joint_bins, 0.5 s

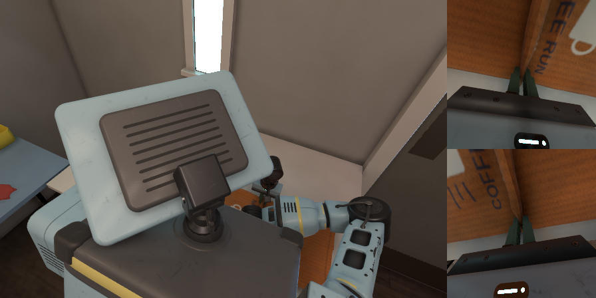R joints 110 19 -115 125 -110 71 110, 309 -54 24, 0 1 -100, 0 -100 -1, 7. L joints 104 -4 -101 58 87 -75 -117, 538 -56 22, -1 -1 -100, 0 100 -1, 9. Torso joints 424. Base. Camera -76 -96 887, 67 26 -70, 41 -91 5

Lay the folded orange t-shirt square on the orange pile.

137 126 140 133 143 136 130 16 137 137 134 143 131 118 132 16 128 128 128 128
